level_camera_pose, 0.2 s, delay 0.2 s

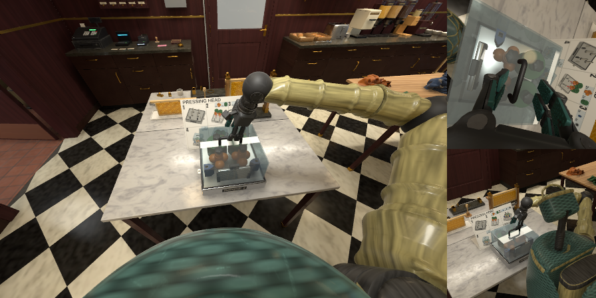R 39 411 492, -26 93 27, -13 -31 94, 59. Base. Camera 693, 0 73 68, 100 0 0
R510603373474593527487469594059 B500500500

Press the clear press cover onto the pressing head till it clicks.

R512587365474593527487469594060
